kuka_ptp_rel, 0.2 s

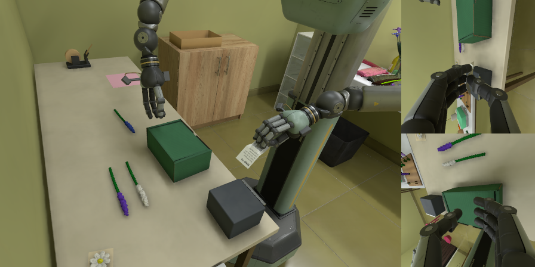R joints 88 32 -126 83 -27 19 -120, 578 -101 168, 3 50 -87, -4 -87 -50, 22, tips 0 -21 145, 23 19 146, 0 19 147, -23 19 146. L joints -32 42 -47 127 44 -19 11, 351 161 168, 86 -17 -49, -48 8 -87, 0, tips 0 6 144, 23 -3 145, 0 -8 146, -23 -6 146. Torso joints 921. Base. Camera 840 545 602, -46 -67 -59, -86 50 10

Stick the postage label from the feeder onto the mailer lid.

R: PTP_REL {A1 0.02, A2 0.03, A3 0.00, A4 0.07, A5 0.00, A6 -0.04, A7 0.00}
R: GRIP(22.1)
L: PTP_REL {A1 4.52, A2 -8.10, A3 -1.05, A4 -0.58, A5 0.13, A6 -5.34, A7 -6.50}
L: GRIP(0.3)
